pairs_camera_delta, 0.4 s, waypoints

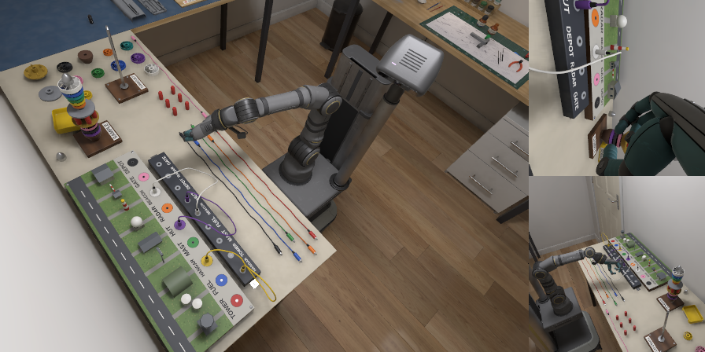R -237 -140 1064, -61 -10 78, -69 54 -48, 8, tips 14 24 90, 15 54 92, 6 36 63. Base. Camera 987, 13 -53 -84

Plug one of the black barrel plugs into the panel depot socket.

position x=-49 y=-11 z=+122 rotation rx=-3.1 ry=+6.2 rz=+2.0 grip=+1 thumb thumb_x=+0 thumb_y=-1 thumb_z=+0 index index_x=+0 index_y=+0 index_z=-1 middle middle_x=+0 middle_y=+0 middle_z=-1
